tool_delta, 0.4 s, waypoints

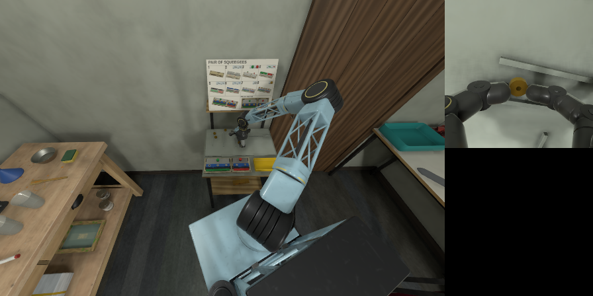R 140 916 795, -4 99 11, -24 -12 96, 18, tips 0 -22 157, 30 120 161, 0 19 160, -30 118 162. Camera 936, 0 78 63, 100 0 0

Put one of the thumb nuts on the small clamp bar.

R501502473500500500485t500505498i500490508m500491496r500487508
